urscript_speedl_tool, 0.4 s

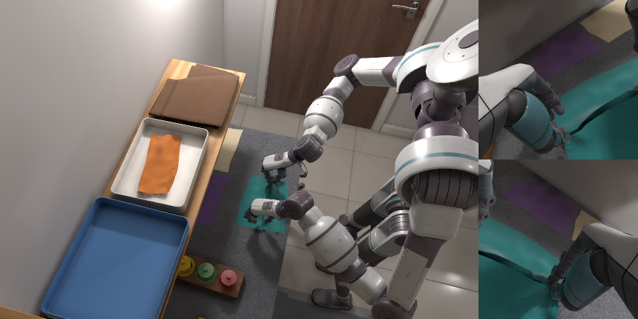R 189 1464 936, -2 100 -4, -97 -1 24, 0, tips 22 42 152, 31 58 154, 5 56 152. L 141 1464 755, -1 100 5, 97 2 -24, 25, tips 21 -36 153, 30 -81 155, 6 -80 154. Base. Camera 1522, 3 82 58, 100 -4 0

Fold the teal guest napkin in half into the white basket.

speedl(in_tool([0.000, 0.000, 0.005, 0.00, 0.00, 0.00]), a=5) # right
rq_move(255) # right
set_thumb([0.000, 0.000, 0.000]) # right
set_index([0.000, 0.000, 0.000]) # right
set_middle([0.000, 0.000, 0.000]) # right
speedl(in_tool([0.001, 0.002, 0.005, 0.00, 0.00, 0.00]), a=5) # left
rq_move(199) # left
set_thumb([0.000, 0.000, 0.000]) # left
set_index([0.000, 0.000, 0.000]) # left
set_middle([0.000, 0.000, 0.000]) # left
set_base([0.000, 0.000, 0.000])
